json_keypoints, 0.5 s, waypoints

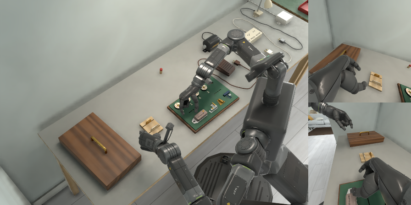R 378 6 93, -35 45 -82, 80 59 -2, 35, tips 15 10 124, 15 77 125, 7 43 74, -10 40 66, -21 39 59. L 479 262 184, 15 -69 -71, -98 -21 0, 24, tips 16 -20 124, 15 -74 125, 6 -43 74, -10 -40 66, -22 -39 60. Base. Camera 191 958 1406, 23 -56 -80, -91 -41 3
{"right": {"points": [420.5, -47.8, 191.0, 356.1, -10.2, 93.0, 400.4, 22.6, 92.0], "thumb": [15.1, 10.1, 124.2], "index": [14.8, 77.3, 125.4], "middle": [6.6, 43.1, 74.1], "ring": [-10.0, 40.4, 65.9], "little": [-21.1, 39.0, 59.5]}, "left": {"points": [461.0, 345.2, 269.1, 457.5, 257.7, 184.2, 500.4, 266.8, 184.4], "thumb": [15.5, -19.7, 124.2], "index": [14.9, -74.0, 125.0], "middle": [6.5, -43.0, 73.5], "ring": [-9.8, -40.0, 65.7], "little": [-21.6, -39.4, 59.6]}, "base": [0.0, 0.0, 0.000]}

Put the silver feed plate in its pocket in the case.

{"right": {"points": [438.1, -27.2, 190.8, 404.9, 35.1, 92.6, 433.4, 42.7, 92.3], "thumb": [15.0, 30.2, 124.4], "index": [14.8, 63.7, 125.4], "middle": [6.6, 43.2, 73.6], "little": [-21.6, 39.0, 59.7]}, "left": {"points": [461.0, 345.5, 269.0, 457.5, 258.0, 184.1, 500.4, 267.1, 184.3], "thumb": [15.6, -20.4, 124.3], "index": [14.8, -74.0, 125.0], "middle": [6.5, -43.5, 73.4], "ring": [-9.8, -39.9, 65.7], "little": [-21.4, -39.5, 59.7]}, "base": [-0.1, -0.1, 0.000]}
